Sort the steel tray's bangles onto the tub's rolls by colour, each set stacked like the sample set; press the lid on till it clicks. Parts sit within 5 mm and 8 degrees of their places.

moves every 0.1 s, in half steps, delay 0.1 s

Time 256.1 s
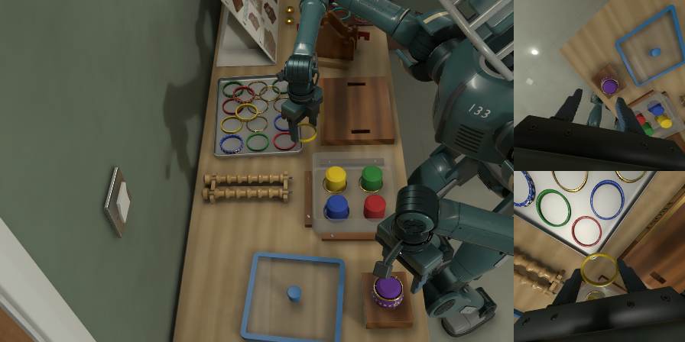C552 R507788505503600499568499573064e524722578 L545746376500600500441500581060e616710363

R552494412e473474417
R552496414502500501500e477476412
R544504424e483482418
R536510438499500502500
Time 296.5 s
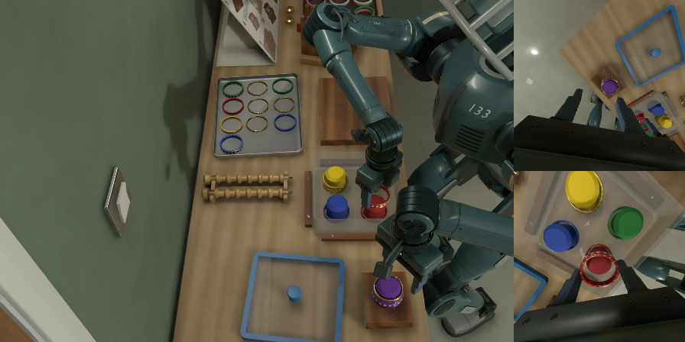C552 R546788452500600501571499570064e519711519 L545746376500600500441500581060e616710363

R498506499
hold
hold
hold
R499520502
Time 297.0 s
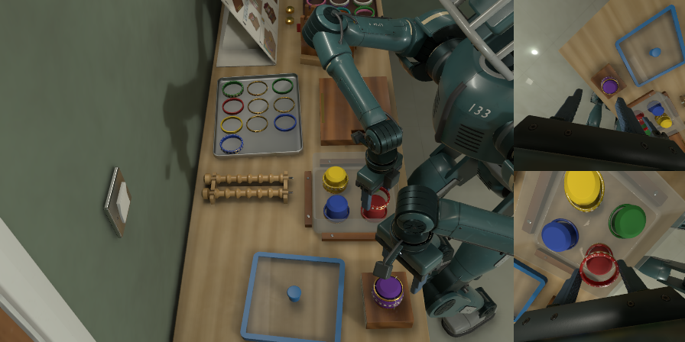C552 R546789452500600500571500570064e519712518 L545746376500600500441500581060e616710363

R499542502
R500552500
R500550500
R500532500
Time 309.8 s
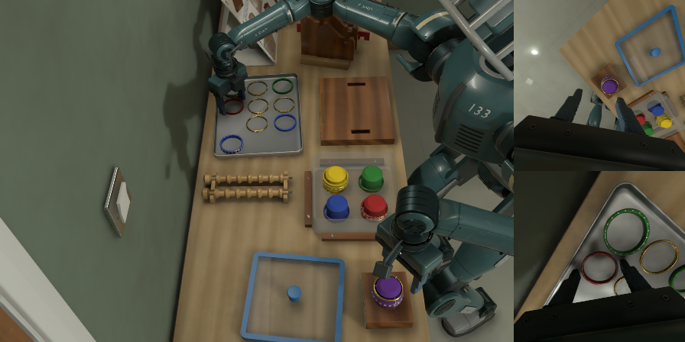C552 R455805552502600499568499574072e522735580 L545746376500600500441500581060e616710363

hold
hold
R500500500500500500488
hold
hold
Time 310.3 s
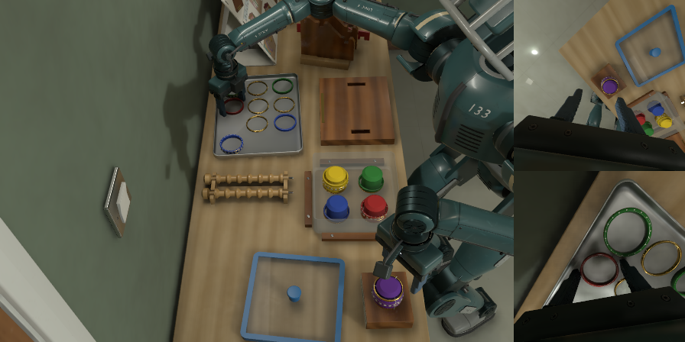C552 R455806552502600499568499574065e522735580 L545746376500600500441500581060e616710363

hold
R501496498
R506478494
R515460485
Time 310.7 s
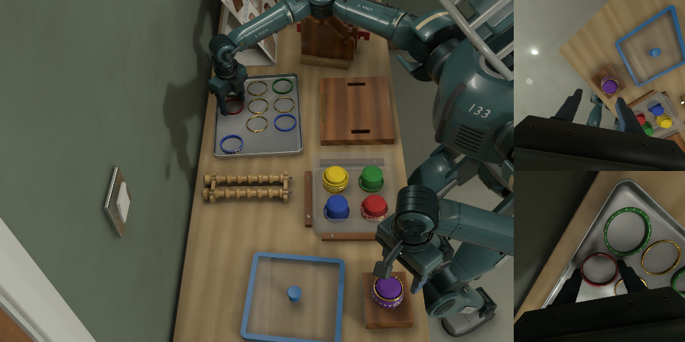C552 R455805552502600499568499574064e522735580 L545746376500600500441500581060e616710363

R536460463
R556470439
R567476427e515482515
R568480426e510482508
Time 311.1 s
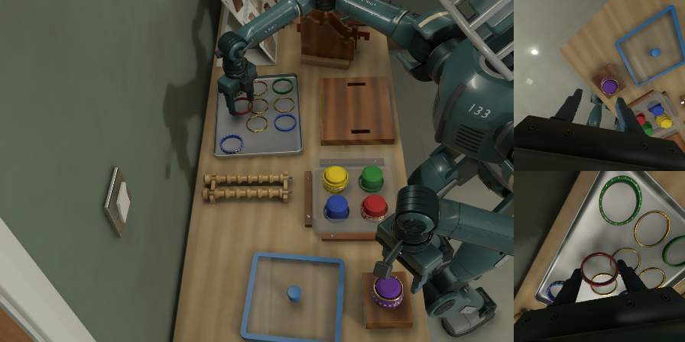C552 R464797542501600500568499574064e525732583 L545746376500600500441500581060e616710363

R569482424e503484499
R569484424e499482493
R569482424500500500500
R569482424
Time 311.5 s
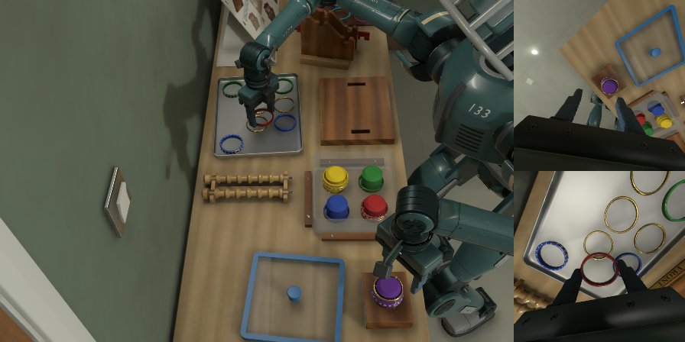C552 R480793525501600500568499574064e526728583 L545747376500600500441500581060e616710363

R569482424
R566482425
R569484424
R569486424e483476456
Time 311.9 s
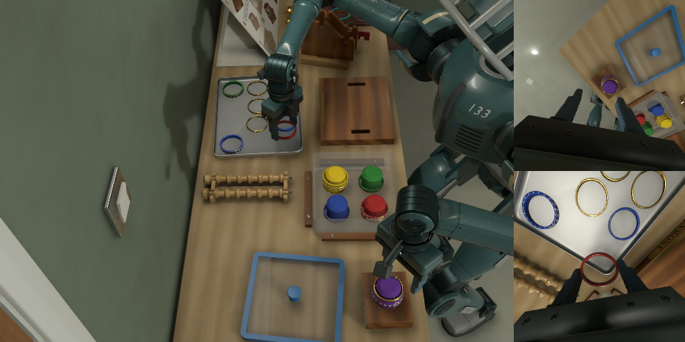C552 R495789508501600500568499574064e523724578 L545746376500600500441500581060e616710363

R569492424e481474447
R569496424e481476439
R569498424e483478436
R569498424e485478428
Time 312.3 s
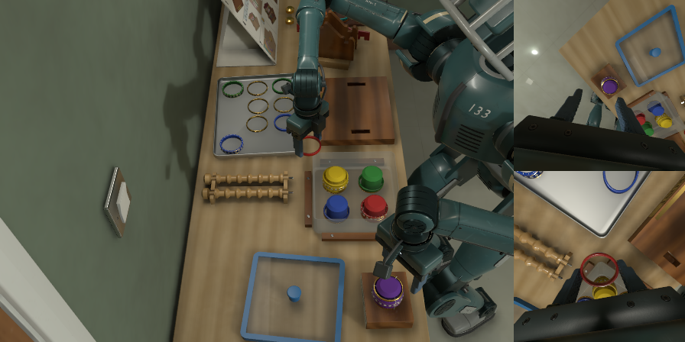C552 R510787491501600500568499574064e519719567 L545746376500600500441500581060e616710363

R569498424
R570498422500500500500
R569500424
R568498426
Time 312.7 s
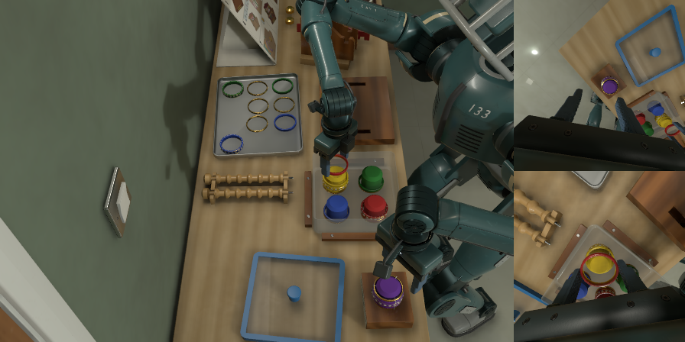C552 R525787474500600501568499574064e516714549 L545746376500600500441500581060e616711363

R569498424e507482408
R568500426
R561504435
R549510447
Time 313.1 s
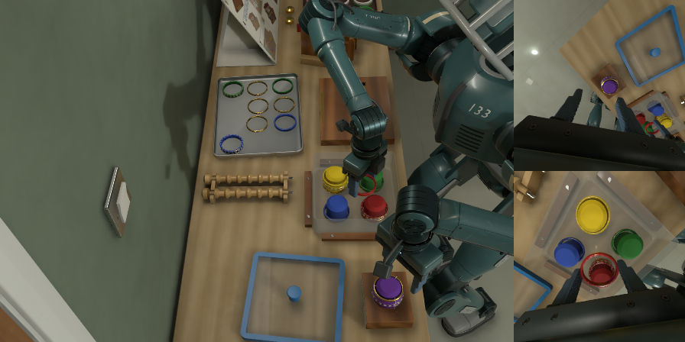C552 R542787456500600501568499573064e518711524 L545746376500600500441500581060e616710363

R526512469
R511512488
R502508496
R500506500
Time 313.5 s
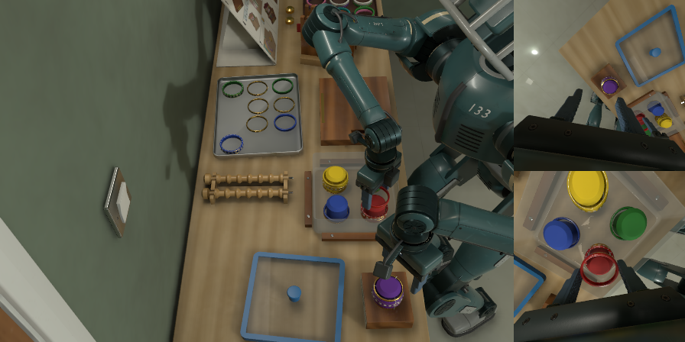C552 R546789452501600500568499573064e519712519 L545746376500600500441500581060e616710363

hold
hold
hold
R500516500
R499532502
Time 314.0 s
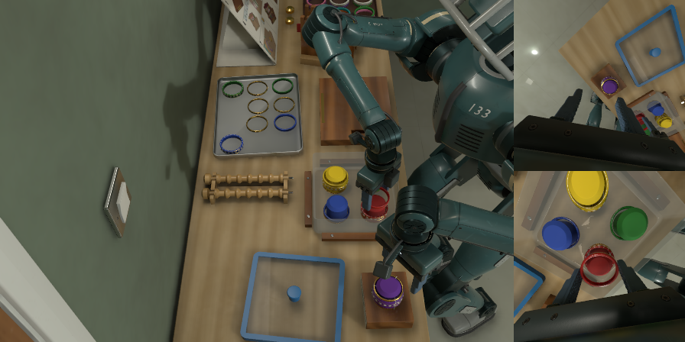C552 R546790452501600500568499574064e519712519 L545746376500600500441500581060e616710363

R499538502
R500536500
R500524500
R500512500499500502510
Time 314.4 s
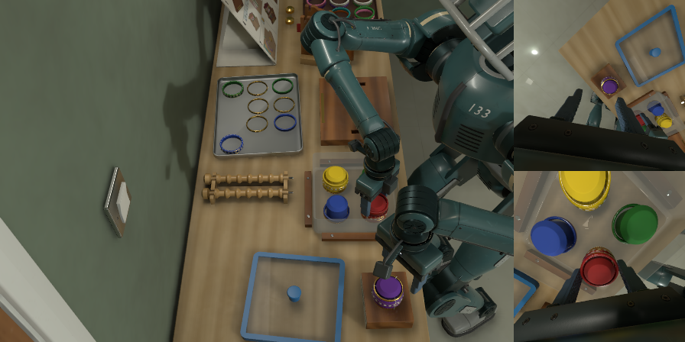C552 R546798452501600500568499574064e518716517 L545746376500600500441500581060e616710363

R500504500499500502508
R500502500
hold
hold
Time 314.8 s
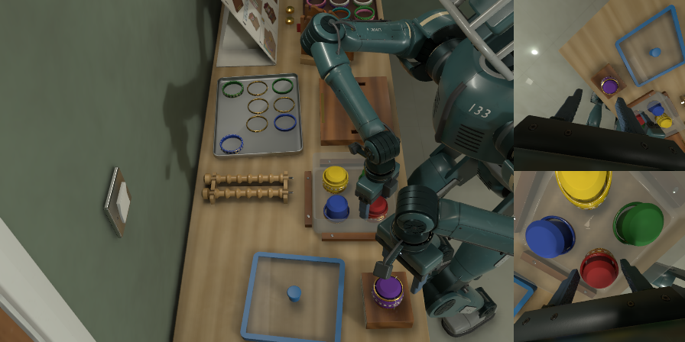C552 R546799452500600500568500574074e518716516 L545746376500600500441500581060e616710363

hold
hold
hold
R500476500
R495452504
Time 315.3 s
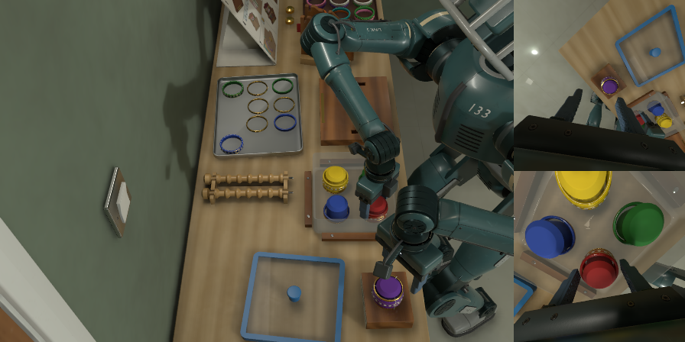C552 R546799452500600500568500574072e518716516 L545746376500600500441500581060e616710363

R477446526
R458454548e495476568
R442474564e492490582
R435492574e490504588
